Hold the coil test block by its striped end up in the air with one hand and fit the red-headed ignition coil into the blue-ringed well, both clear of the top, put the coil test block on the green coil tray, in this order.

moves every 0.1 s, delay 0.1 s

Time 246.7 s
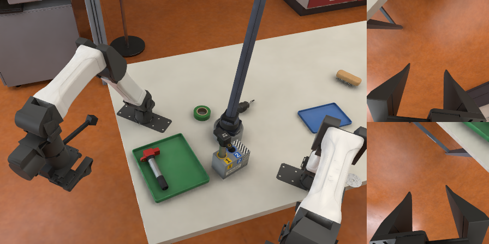C546 R427694392501600508591502458075 L559695324504600504587498451075

hold
R510498502500496500500 L492495512496502498500
R525496504499489501500 L480487531491506495500
R538495508498484501500 L472480551485509494500
R543494510497481501500 L471476562482512495500
R542495513497481502500 L479477566479512498500
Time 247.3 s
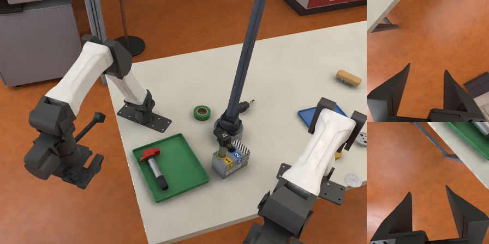C546 R437693395500600507596502471075 L551690338510599489582486444075

R540496516498481502500 L488480567478512500500
R539498519498481501500 L496484567477512504500
R537500521498481501500 L502488565477513507500
R535501523498481501500 L507493562477513512500
R533502525498481501500 L511497555479513516500
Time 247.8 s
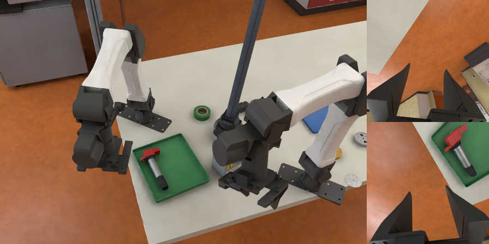C546 R452692401498600505600502495075 L548683363501591458571470437075

R531504526498481501500 L513501549481514520500
R528505528498480501500 L514505542484514523500
R524507529498481501500 L514509534488514525500
R521508529498481501500 L513513529492514526500
R519511530497481501500 L508516529496514527500
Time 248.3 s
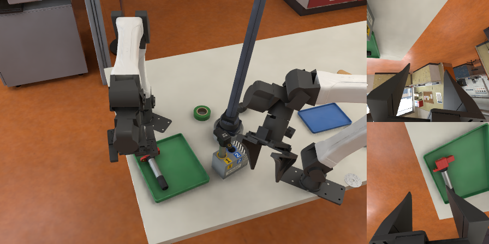C546 R466694414497600503597502525075 L554685383459569441566477428075

R517514531497480501500 L501519533499514527500
R515520527498483501500 L493518539501511521500
R511528521498486501500 L486513545501508514500
R507527513499490501500 L481509550
R503517507 L480510551499503504500
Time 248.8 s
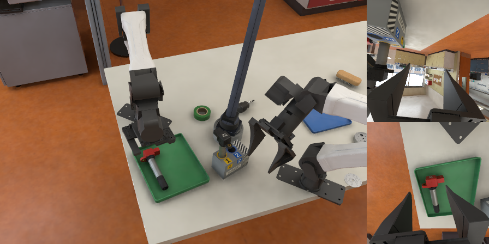C546 R471702424497600501590503544075 L552691397434554448558494419075

L483506541
L489502526
hold
hold
R500503500498498501500 L496497504501500502500
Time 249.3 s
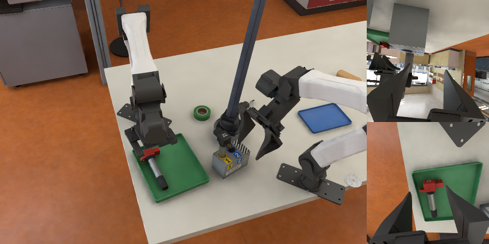C546 R472705425497600501589503546075 L547694409432552449556493417075

R505512500496495501500 L493499511505502497500
R510520500495492500500 L489501520510504492500
R509525500496492500500 L486502527514506489500
R505524500 L487504526514505488500
R501523499 L491510520510504491500
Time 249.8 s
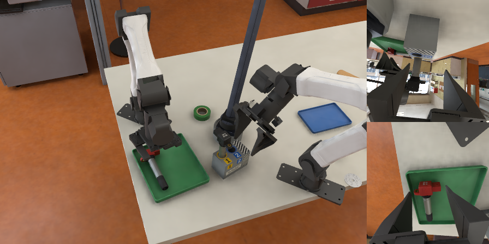C546 R475711425497600496585505552075 L544696415435564458552496414075

R500522499500498501493 L496518512506503493500
R499518500 L498520507
R498513501501499501460 L499522503
R500509501501499500460 L501522499499500500500
R501507502501499500490 L503519495498501502500
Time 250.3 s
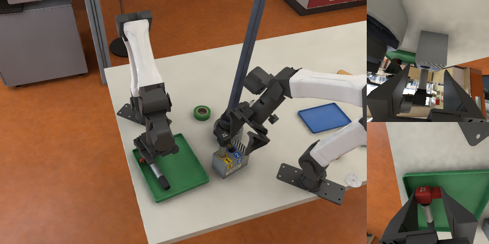C546 R474717424496600495584507553052 L542702419439571465549499413075

R501507501501499500490 L506514490497503503500
R501507501501499500490 L508510486497504505500
L508508485496506508500
L509510482494508509500
L508510484493506506500
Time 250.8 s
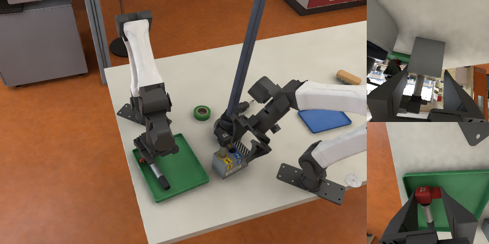C546 R474717424496600495584507553052 L544707416430564468544504410075

L507508487493504502500
hold
hold
R502490499497503497509 L503503497495498501500
R502473496493505494500 L500501503494495504497
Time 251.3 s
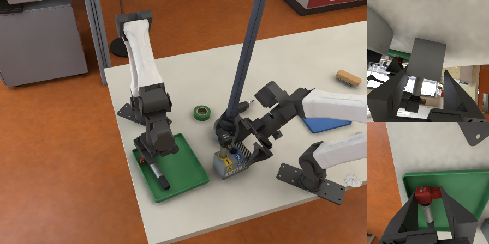C546 R474717424496600495584507553052 L544708415427561469541504409075

R504461495490505492500 L499501506493494505500
R506456490486503492509 L497499507493495506500
R507458486484501492500 L498500503495497505497
R508462483483500492500 L499502502
R509464480482500491500 L499501501499499502497
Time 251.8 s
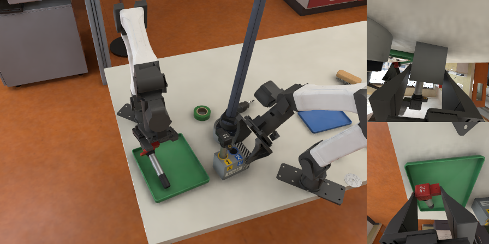C546 R476704422504598481587506550052 L544709416425553460546499411069

R509466479480499490500
R508474482479499490500 L499501500499500501497
R505482487480499490500
R503492493486499493497 L499500500500500501497
hold
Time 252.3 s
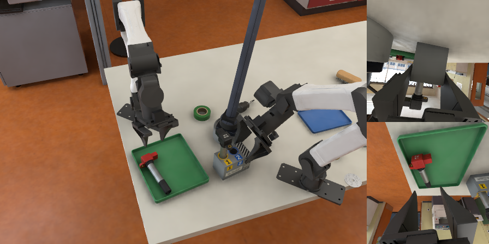C546 R479694416518587455587507548049 L544709416425552460547499412060

R500503500499499499497 L500500500499500501497
R500502500 L500500500
R500502500500500499497
L500500499499500500496
R500502500499500500497 L500500500499500500509
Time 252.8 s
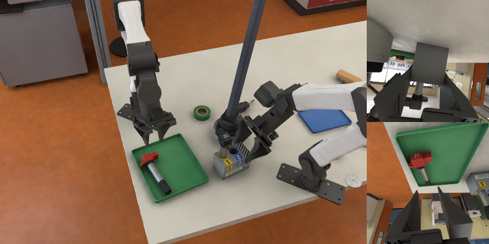C546 R479694416519587454587507548043 L544709416425552460547499412060

hold
R500501500499500500497
R500500500500500500500 L500500500500500500500
R500500500500500500497
hold
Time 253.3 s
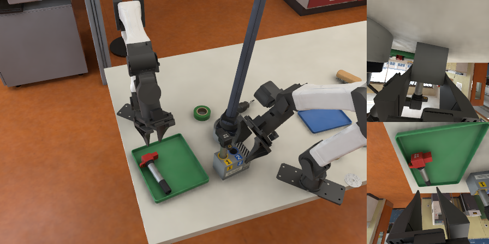C546 R479695416519587454587507548034 L544709416425552460547499412060

R500500500500500500497
hold
R500500500500500500497
hold
R500500500500500500497
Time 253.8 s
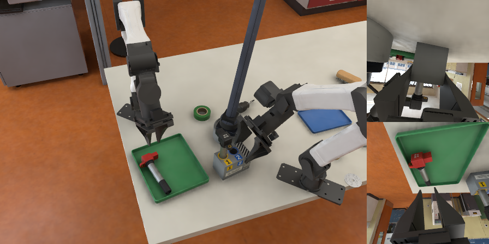C546 R479695416519587454587507548028 L544709416425552460547499412060

hold
R501500500500500500497
hold
R500500500500500500497
hold
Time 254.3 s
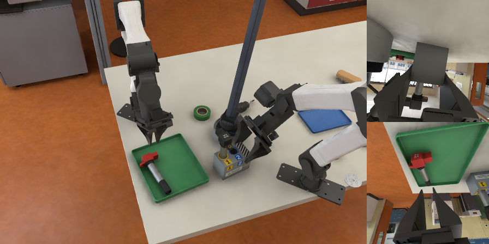C546 R479695416519587454587507548019 L544709416425552460547499412060

R500500500500500500497
hold
R500500500500500500497
hold
R500500500500500500497
